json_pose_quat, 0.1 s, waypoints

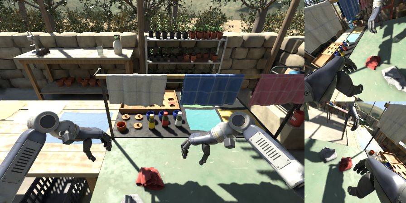R 521 -167 997, -18 15 -97, 46 89 5, 50, tips 15 14 124, 21 79 125, 4 79 126, -13 80 121, -28 82 109. L 520 203 1033, -13 -18 -98, -72 69 -3, 50, tips 15 -14 124, 21 -79 125, 4 -80 125, -13 -80 122, -28 -82 109. Base. Head 0 32. Camera 124 0 1523, 85 0 -53, 0 -100 0
{"right": {"position": [0.521, -0.167, 0.997], "rotation": [0.108, -0.234, -0.965, -0.052], "gripper": 0.050, "thumb": [0.015, 0.014, 0.124], "index": [0.021, 0.079, 0.125], "middle": [0.004, 0.079, 0.126], "ring": [-0.013, 0.080, 0.121], "little": [-0.028, 0.082, 0.109]}, "left": {"position": [0.520, 0.203, 1.033], "rotation": [0.094, 0.387, -0.916, 0.057], "gripper": 0.050, "thumb": [0.015, -0.014, 0.124], "index": [0.021, -0.079, 0.125], "middle": [0.004, -0.080, 0.125], "ring": [-0.013, -0.080, 0.122], "little": [-0.028, -0.082, 0.109]}, "base": [0.000, 0.000, 0.000], "head": [0.000, 0.561]}

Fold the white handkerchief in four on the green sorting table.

{"right": {"position": [0.524, -0.162, 0.997], "rotation": [0.163, -0.309, -0.933, -0.085], "index": [0.021, 0.080, 0.125], "middle": [0.004, 0.080, 0.125], "little": [-0.028, 0.081, 0.109]}, "left": {"position": [0.524, 0.204, 1.033], "rotation": [0.142, 0.453, -0.876, 0.089], "ring": [-0.013, -0.079, 0.122], "little": [-0.027, -0.082, 0.109]}, "base": [-0.001, 0.000, 0.000], "head": [0.000, 0.563]}
